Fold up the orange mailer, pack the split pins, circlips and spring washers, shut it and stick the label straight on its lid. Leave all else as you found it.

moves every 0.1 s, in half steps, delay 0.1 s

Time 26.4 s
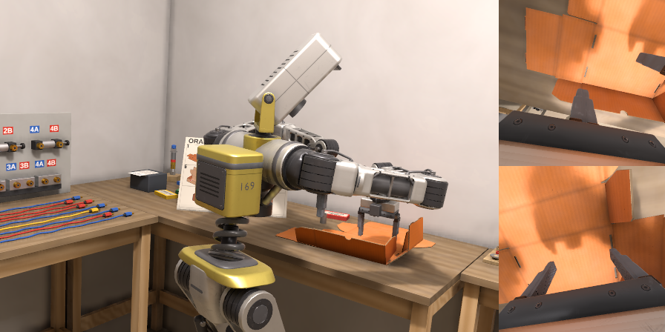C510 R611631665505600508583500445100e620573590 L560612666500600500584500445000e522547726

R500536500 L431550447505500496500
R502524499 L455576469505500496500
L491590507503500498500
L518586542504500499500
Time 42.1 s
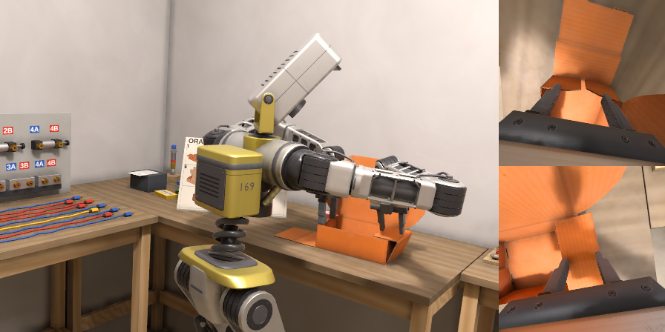C510 R614609651518596523584497446050e623562571 L572618680501600500555499584076e520546727

R484484512
hold
hold
R539504472500498513465
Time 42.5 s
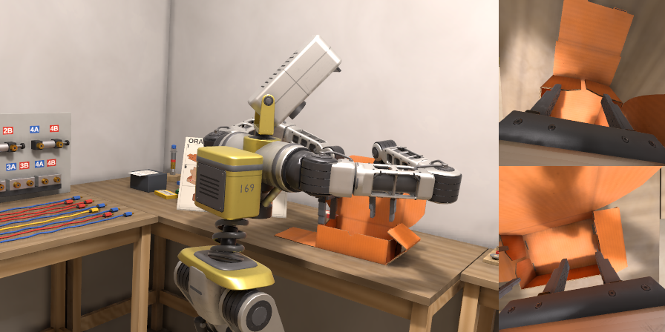C510 R610605653511598517584500446050e623561575 L572618681501600501555499584076e519546727

R578506444501498527460
R599508435501498534500
R601510444501498534513
R602514456500498536500
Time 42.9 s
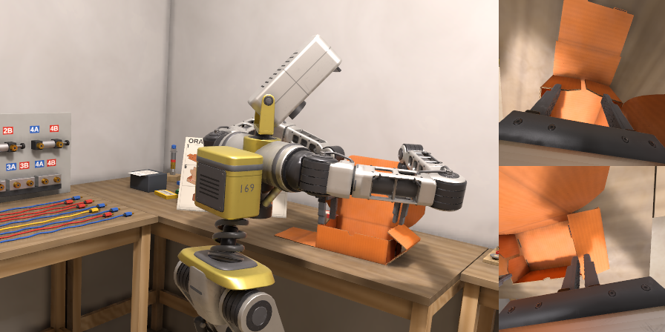C510 R626606643492598518583517447010e621564562 L572618681501600501555499584076e519546727

R597524462500498533540
R572544475502498522532
R543558484500498510500
R521542494
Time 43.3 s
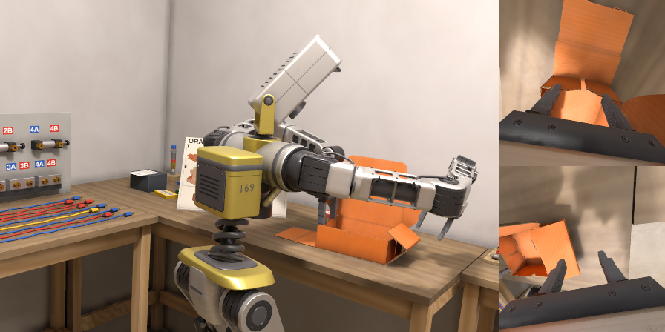C510 R643613635472594519579534448060e621568564 L572618681501600501555499584076e519546727

hold
R501502502
hold
hold
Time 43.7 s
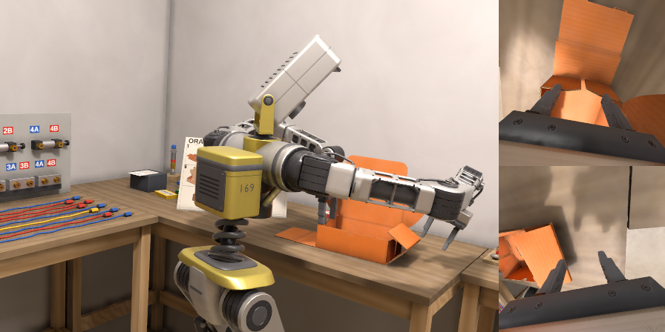C510 R645617635472594518579534449060e621569564 L572618681501600500555499584076e519546727

hold
hold
R481514515511502511508e499508496
R459524529522502521503e496520488
R440518540520502522500e495522491
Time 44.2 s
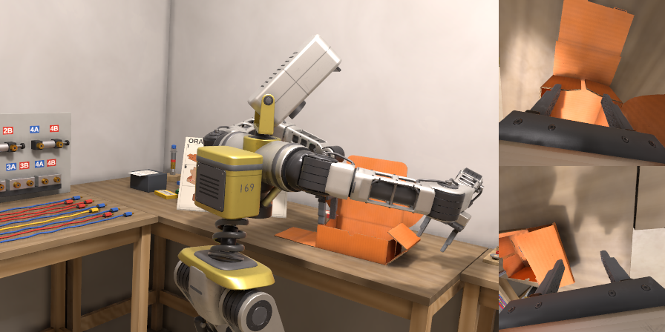C510 R641619638465590526576543451063e621571563 L572618681501600500555499584075e519546727

R430502547515502519500
R430494547510502510500
R439492542507504499500
R450490537504506489500
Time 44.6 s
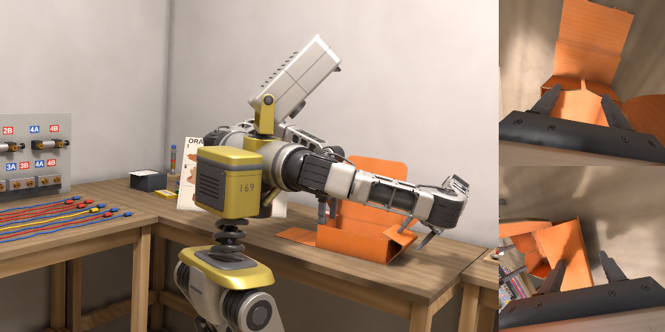C510 R626619647459585534571552453063e620574562 L572618681501600500555499584075e519546727

R456488532501506482495
R464490528500506474500
R470494526501508469497
R485512517502510463500
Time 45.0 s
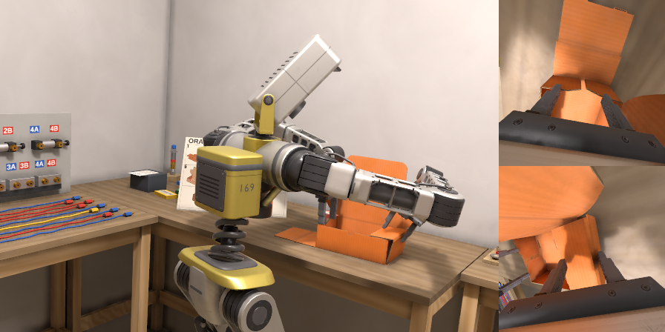C510 R618616653477591536577539450055e621572562 L572618681501600501555499584075e519546727

R499532508502508460491
R507538502505508458500e498498491
R507536502507506454490
R514532499508504455500
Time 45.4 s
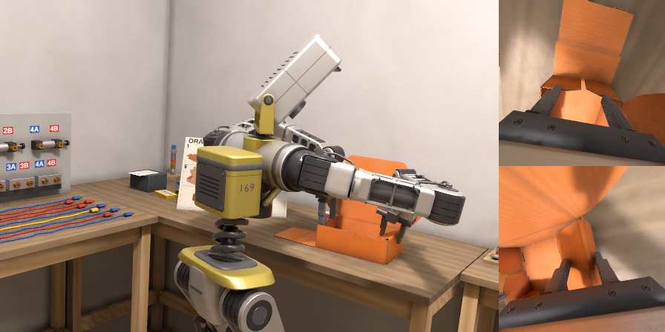C510 R619622654510591539583514445038e620571560 L572618681501600501555499584075e519546727

R514532499507502464490
R516530495503500475489
R515528493499500483486
R514524495
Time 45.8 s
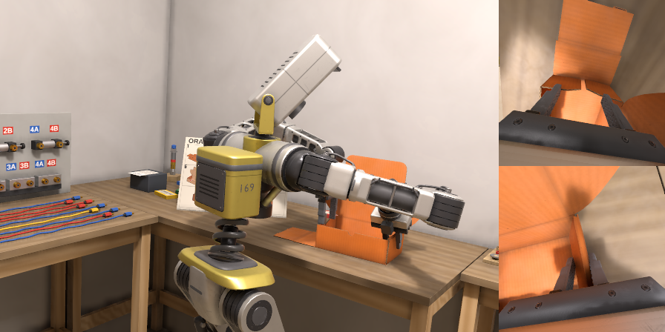C510 R622628653529586542584498445015e620574559 L572618681501600501555499584075e519546727

R504522499498500497493
R504512499
R500514500
R502522499
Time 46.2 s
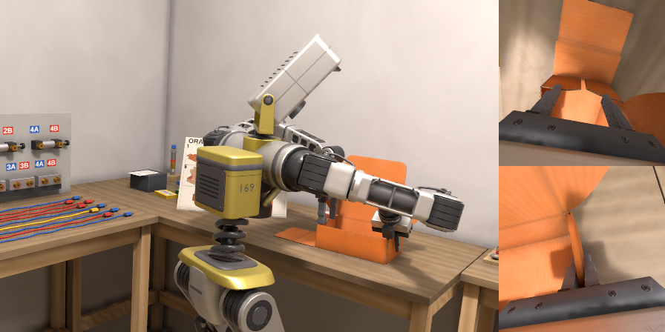C510 R623629653530585542584497446010e619575559 L572618681501600501555499584075e519546727

R502532499
R502538499
R502540499
hold
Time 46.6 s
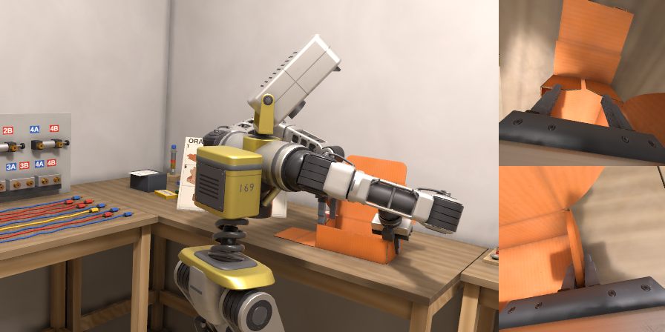C510 R623631653530585543584498446010e619576559 L572618681501600501555499584075e519546727

hold
hold
R502532499
hold
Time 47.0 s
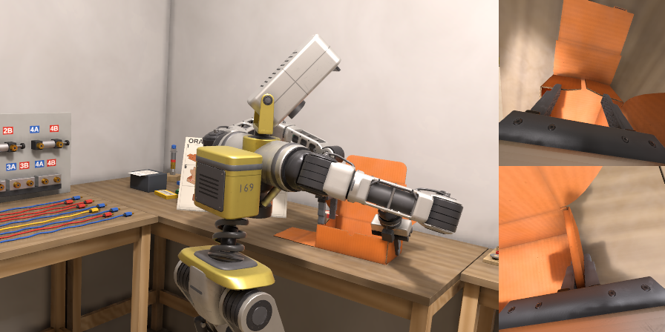C510 R623632653530586542584498446010e619576559 L572618681501600501555499584075e519546727

R502532499
R502538499496502495500
R502542499
R502544499
hold
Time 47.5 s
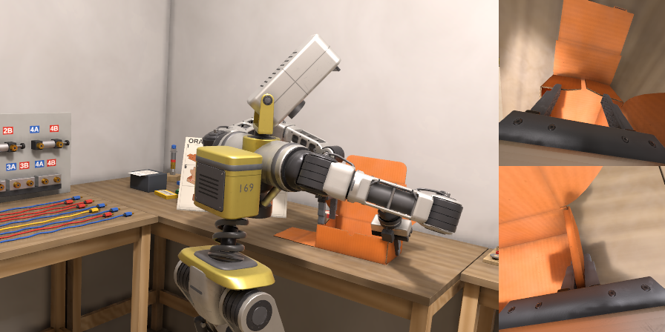C510 R623632653530586542584497446010e619576559 L572618681501600501555499584075e519546727

hold
R505544496493502491506
R511544494492502486500
R511544494493504488500
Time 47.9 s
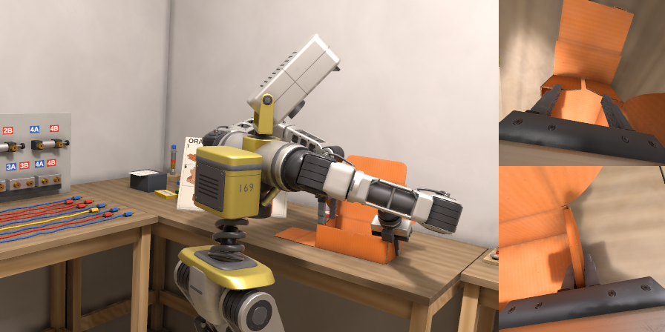C510 R623632652531586540584494447017e619576560 L572618681501600500555499584075e519546727

hold
hold
hold
hold
R492494483501504494517
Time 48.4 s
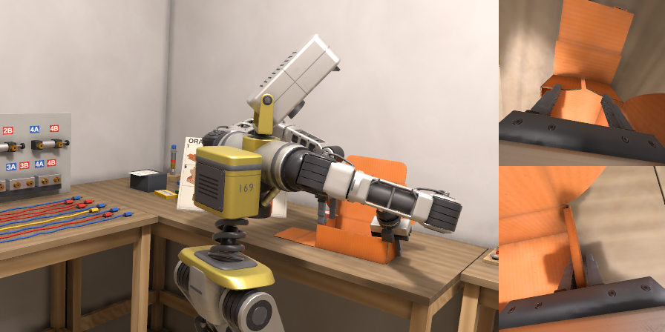C510 R623632652533586538584491447017e620576561 L572618681501600500555499584075e519546727

R479446470499504498522e500474477
R479402476491504507500e508448491
R476388488479504522511e512440526
R455402520472502532500e517446573
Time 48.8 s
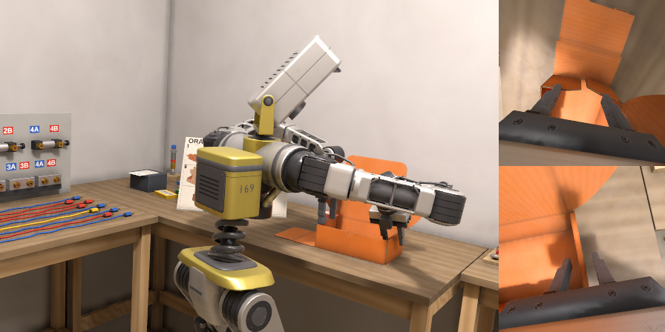C510 R618616647527592530584493446051e621568561 L572618681501600500555499583075e519546727

R440424540473502534500
R455456533482500522500
R483484514
R498498501
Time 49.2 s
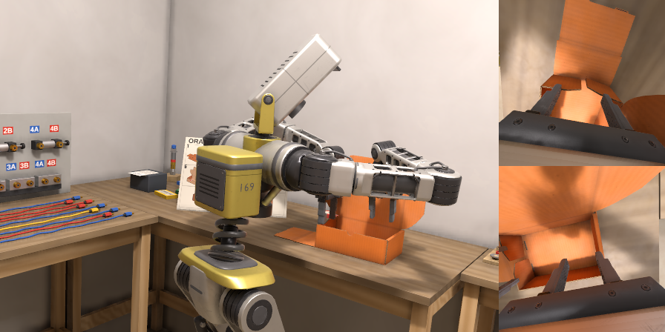C510 R610606653511598517584500446051e623562575 L572618681501600500555499583075e519546727

hold
hold
hold
R496536518497502502505 L484482512498518501492
R491570535495502504510 L467454526498540501476
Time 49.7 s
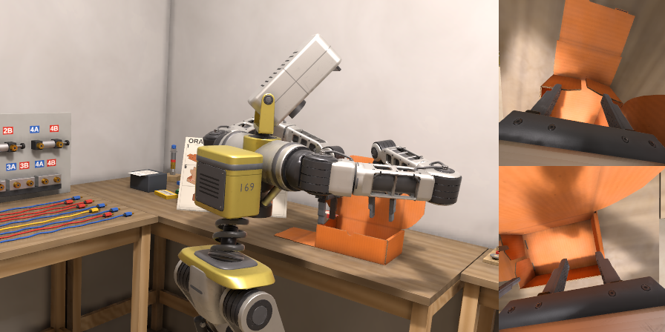C510 R610608654511598517583500445056e623563576 L571617681500600500559500581067e518546728

R489588529494502505500 L451454538500564500500
R494590512495502504504 L438478544502582499484
R500590503495500504500 L433504547502590499500
R501582502496500501500e495532509 L433520547500592500484
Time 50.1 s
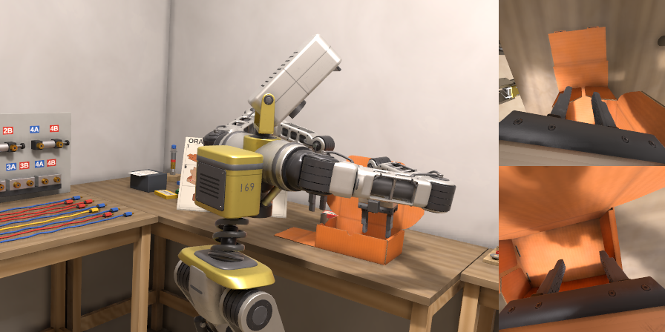C510 R608624658508599513583500444065e622572581 L561611689501600500589499545035e502545735

R500566500e496522505 L432530546500592500500
R499550498500500500500 L432534546500592500487
R499528498 L435536543500594500500e415522511
L441544541500588500495
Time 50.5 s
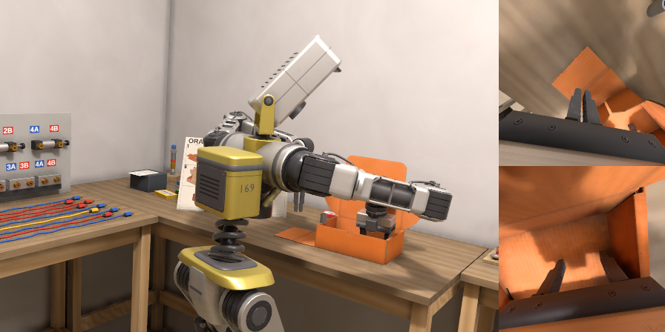C510 R608635658508599512583500444064e621575582 L546617699502600499598498480002e483551738

L450566537500560500500
L459584529501530502500
L477560516501512502500
hold
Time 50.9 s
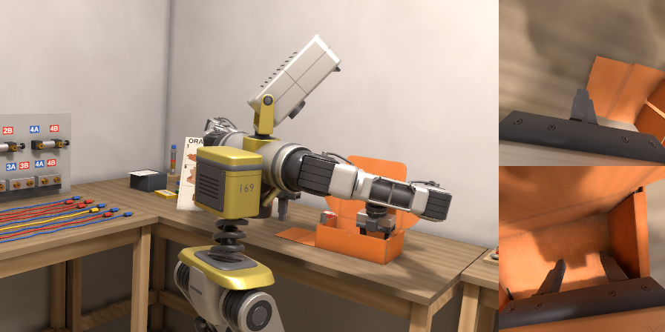C510 R608635658508599512583500444064e621575582 L536631705501600499584498445000e473558739

hold
hold
hold
hold
L505502504
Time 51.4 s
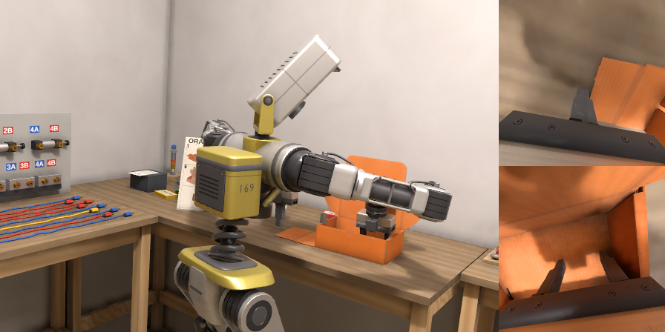C510 R608635658508599512583500444064e621575582 L536632706501600499583498445000e473558739

hold
hold
hold
L504516499
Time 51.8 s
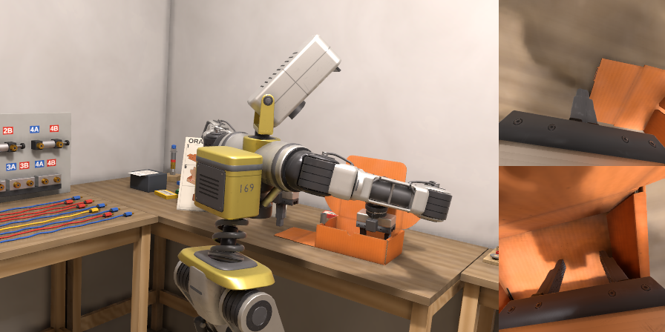C510 R608635658508599512583500444064e621575582 L536632706501600499583498445000e474558739

L509530498
L515524493
L520508490
L517496492
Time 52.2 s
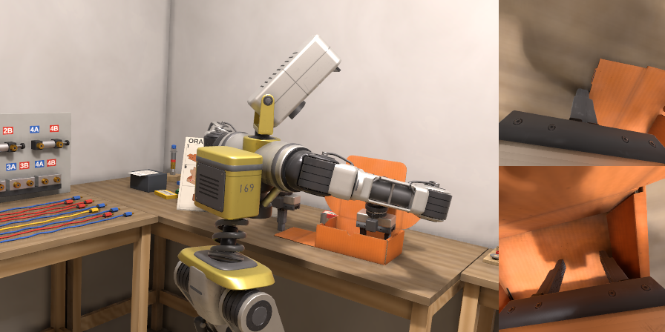C510 R608635658508599512583500444064e621575582 L538636705501600499583499445000e478560739

L509488495499500498500
L511476494498502494500
L514466492495502491500
L520460490490500487500e480486498
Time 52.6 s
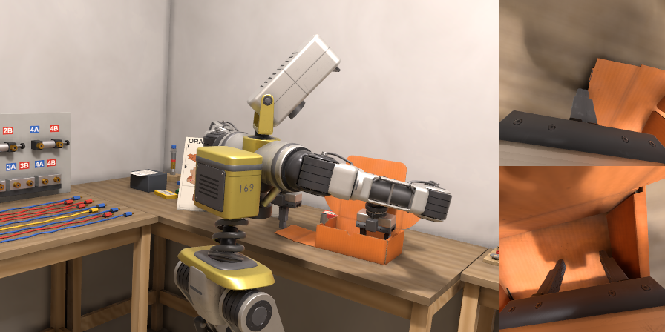C510 R608635658508599512583500444064e621575582 L539631704503600499583497444000e477558739

L526458485486500483500e478482497
L535462480486500478500e476494498
L543470474483500472500e482504496
L555484467477502464500e478510497
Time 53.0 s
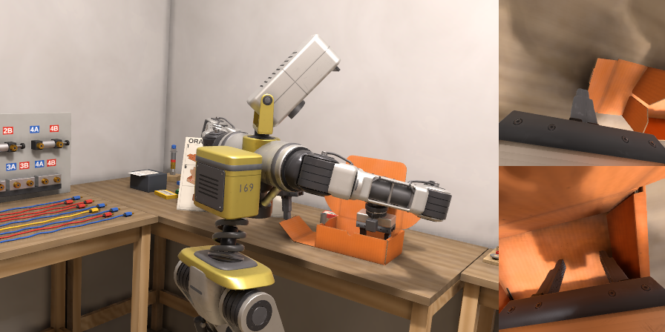C510 R608635658508599512583500444064e621575582 L544623701516598490582481446000e472556738

L563504461474502460500
L548548470481500472500
L525570486490500487510
L512540493496500495507
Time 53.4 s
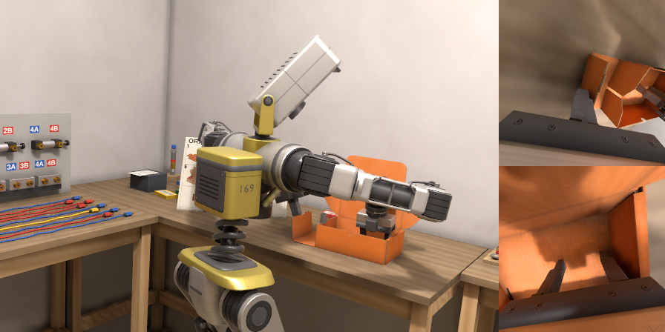C510 R608635658508599512583500444064e621575582 L552629695534591477576459450010e471561738

L514496495500500497512
L514468495500500497500
L515460493498500497540
L518464491496500495528
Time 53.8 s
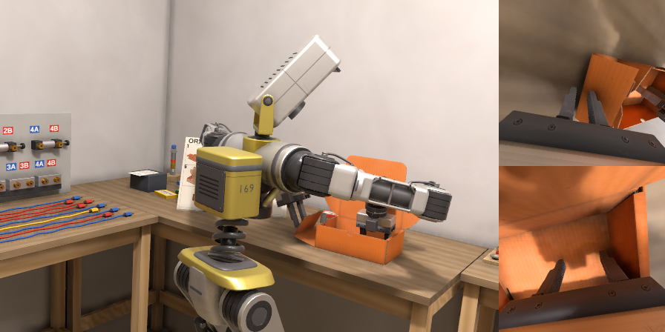C510 R608635658508599512583500444064e621575582 L554625694536590476575457450047e472561739

L527466486498500494523
L544460476504496492500
L564454465510494490496
L574468458511492491500e597474498
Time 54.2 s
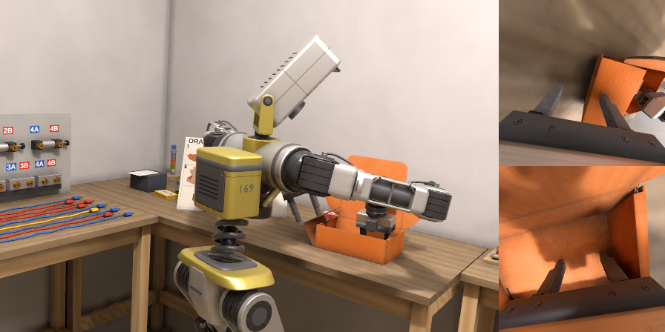C510 R608635658508599512583500444064e621575582 L563617688542588479573454450067e480558739

L572486459511492494500
L546498474
L517502492
L502502503500500500500
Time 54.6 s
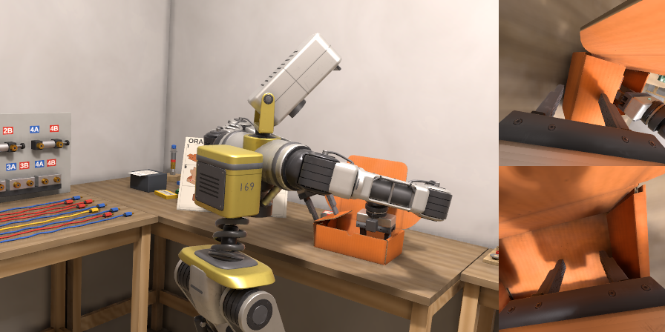C510 R608635658508599512583500444064e621575582 L572615682545588485574454451066e494555738

hold
hold
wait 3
L501504502
L501506502
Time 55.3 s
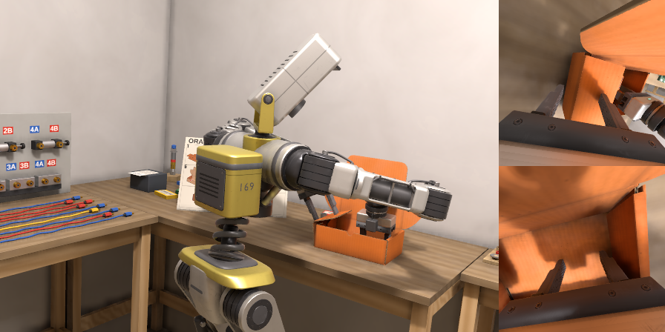C510 R608635658508599512583500444064e621575582 L572615683545588485574454451066e494555738

L501506502501500502500
hold
hold
L523502487511496504492
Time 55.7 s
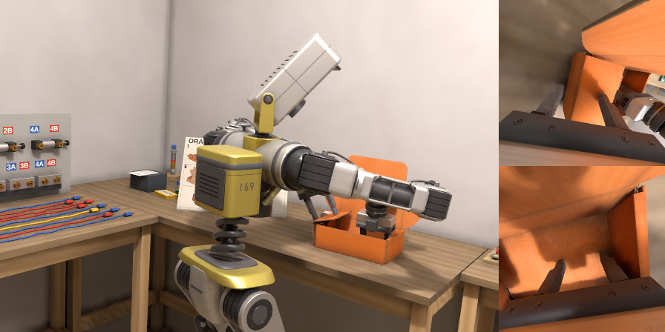C510 R608635658508599512583500444064e621575582 L572616683544588485574455450066e494555738

L543504477522494508489
L538518483533492513500
L516534501538492513491
L500538510543492512500e584484452
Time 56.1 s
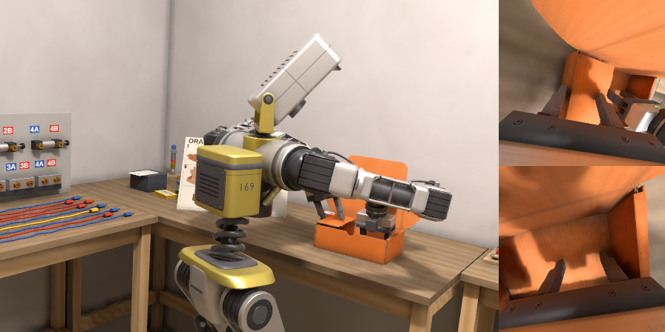C510 R608635658508599512583500444064e621575582 L577618680537592508580472446047e513552731

L500540510544494511490
L497534512544496511500
L497530512539498508490
L491528515529498508489
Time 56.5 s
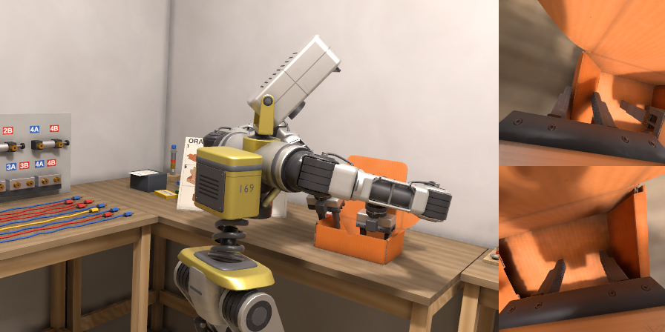C510 R608635658508599512583500444064e621575582 L576625682530588538583496444028e529550721

L490526513516498508490
L489528511506500508487
L493528508501500504490
L496524505500498503492
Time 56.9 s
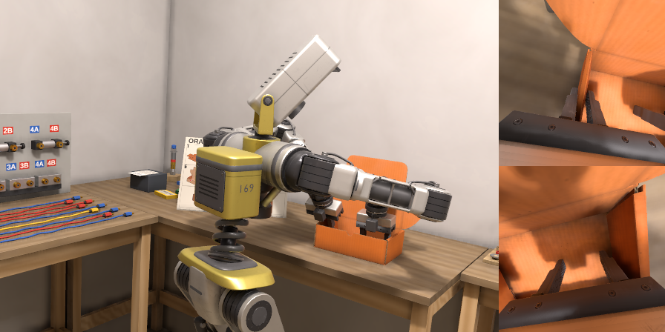C510 R608635658508599512583500444064e621575582 L575628684528585545583502444013e532551718

hold
hold
L500514503499500506500
L501522502499500506497
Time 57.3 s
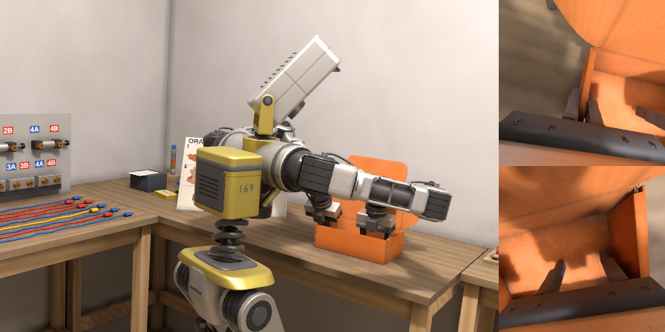C510 R608635658508599512583500444064e621575582 L575629684528585544583502444011e532552719

L501530502501500504497
L501536502501500504497
L501538502
L501542502501498507500
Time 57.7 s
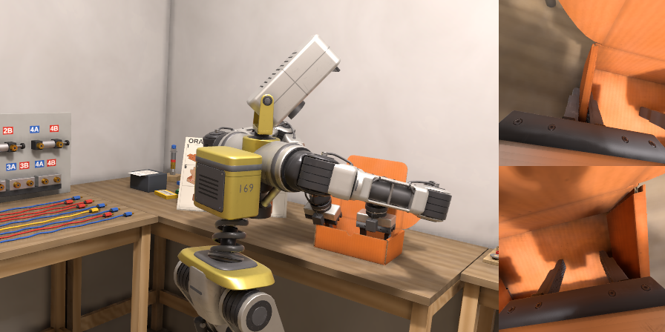C510 R608635658509599512583500444064e621575582 L575631684528585544583502444011e532554719

L501544502503500508500
L502542503
L504538505507500502510
L499536508512500506505
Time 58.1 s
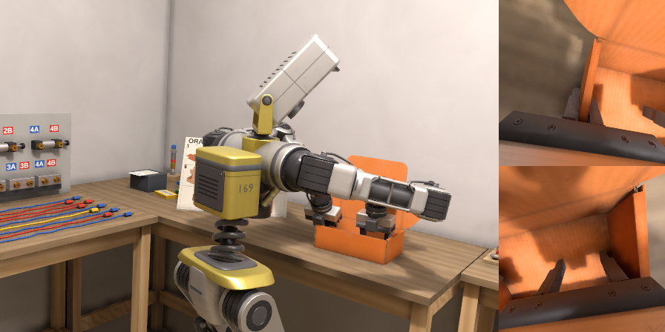C510 R608635658509599512583500444064e621575582 L574633683525587542583503445015e532554719

L496536511515502509500
L497536512513500507500
hold
hold
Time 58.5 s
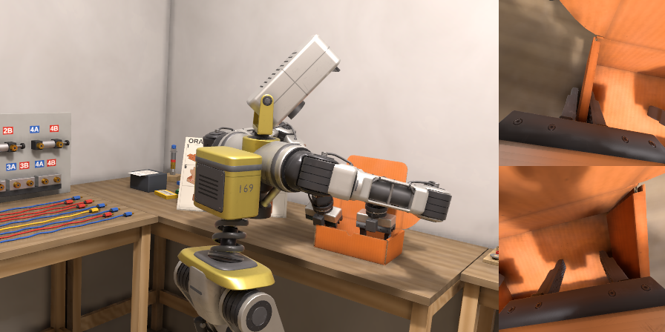C510 R608635658509599513583500444064e621575582 L573633683521588543582508444016e533554718

R500482497497500502497 L499510508494498502506
R500440497497500502492 L498488504479496506500
R502402499 L504478502471496508494
R499392493500500500494 L503478490463498508486
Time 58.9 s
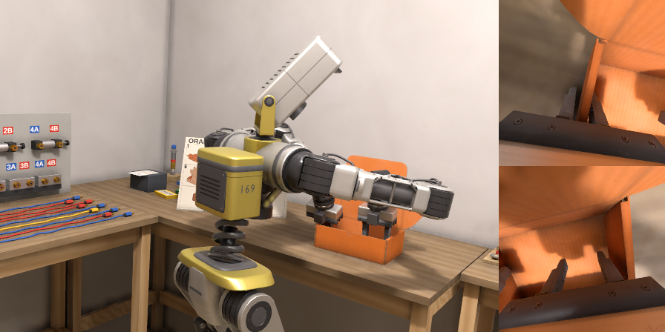C510 R608624658508599511583500444056e622571582 L573631684516594530583504444016e527553723

R506400485e506446485 L503490490464498513500
R512410473500502500496 L501496492469500516500
R523434449503502500500 L501498494481500512500
R535460425504502502496 L497500500
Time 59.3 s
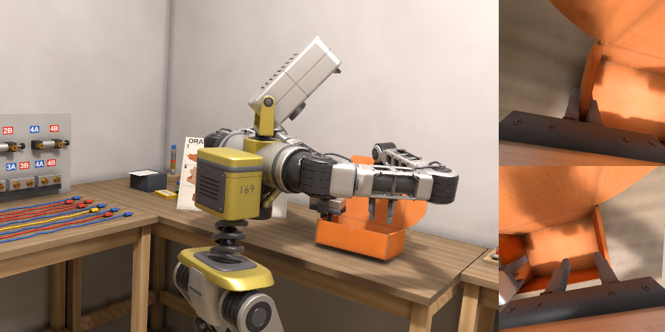C510 R611605652508599512582501443046e623561575 L574629682507599509583500444010e522555727

R542480411504504502500 L483502508
R542484411506504501496 L466502519
R541486412506502501500 L447502533
R542486411504502502496 L434502542
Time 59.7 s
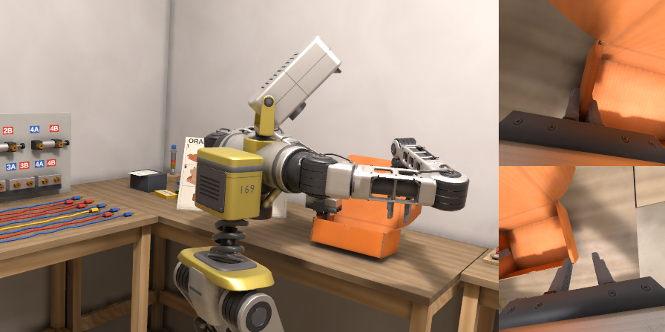C510 R620600633507598516581504442038e619561553 L567629686506599509583500444010e515555731

R541486410504504502500e462490403 L421502549e415492534
R542486411506504501496 L414502552e399492533
R542486411506504501500 L411502552e390500528
R539488416504504502500 L411502552e385502518
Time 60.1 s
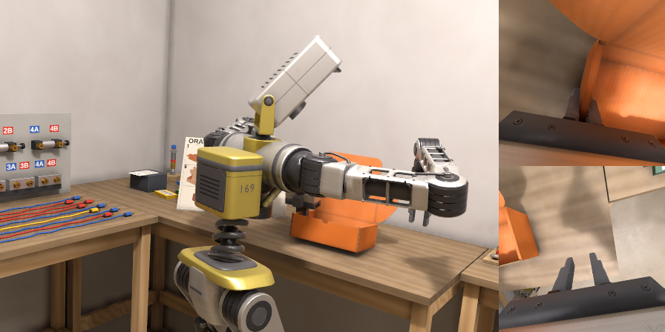C510 R629597613506598520580507440030e609560534 L549629697507599509583499444009e494554738

R525492448 L409502553e377508507
L411502554e366512498
R502500499 L412502553
R501500502 L415502551
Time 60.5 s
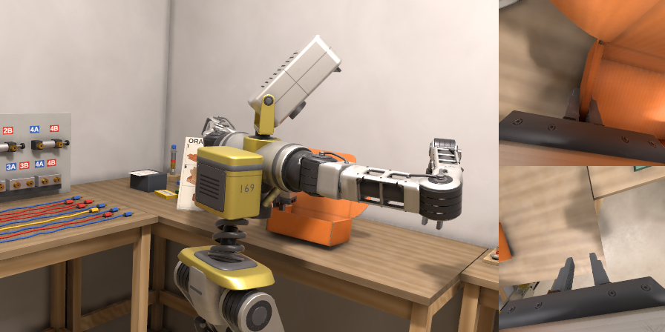C510 R632596607506598521579508439030e606560528 L528629709507599509583499444009e466556737

R500502500500500500500 L425502543
L435502538
L451502531
L462500522500500503523
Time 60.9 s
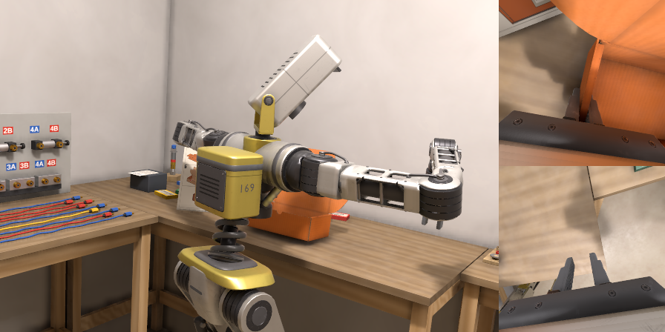C510 R632596606506598521579508439030e606560528 L516629717507599509583499444010e444561729

L480498513
L494488505
L500452500
L500414500
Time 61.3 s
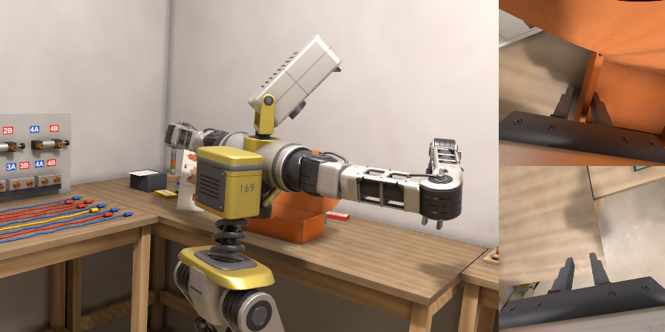C510 R632596607506598521579508439030e606560529 L514625718506599509583500444032e440562727

L498398501
L497396502500498500511
L489396506499496498500
L482398509500496497508
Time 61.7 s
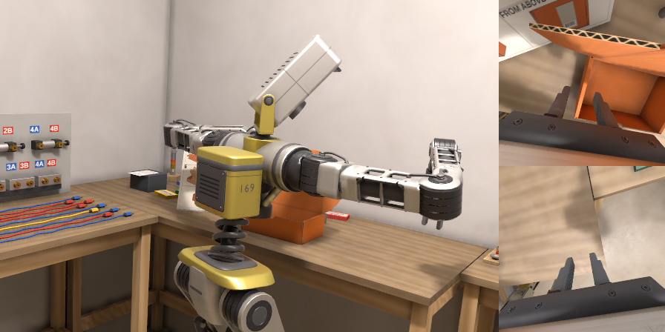C510 R632596607506598521579508439030e606560529 L513603719507599509584499445043e439560726

L477398510502494499500
L477400510502494499508
L477404510500494497500
L479410512500494497500
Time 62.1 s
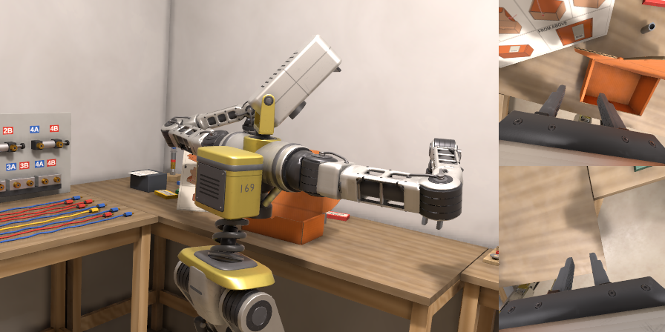C510 R632596607506598521579508439030e606560529 L508582721509599510585498448060e439558726

L486438508502496499500
L495474504
hold
L500500500
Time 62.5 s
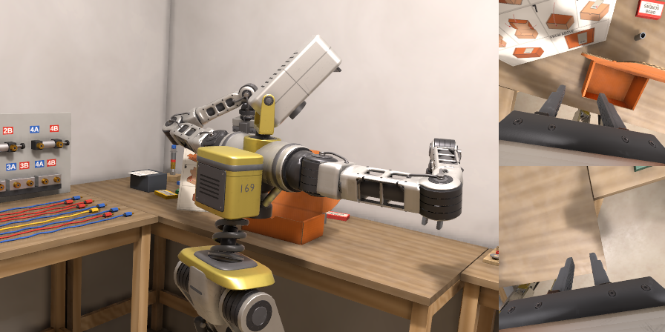C510 R632596607506598521579508439030e606560529 L506574722509599511586498450060e440556727

hold
hold
hold
R500498500
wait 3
B499500499
B495500493
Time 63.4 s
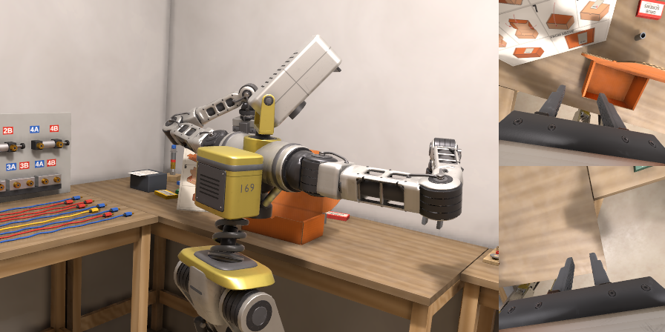C510 R632596606506598521579508439030e606560528 L506574722509599511586498450060e440556727

R499500498 B488500484
B480501473
B472501463
L500500500 B465501454
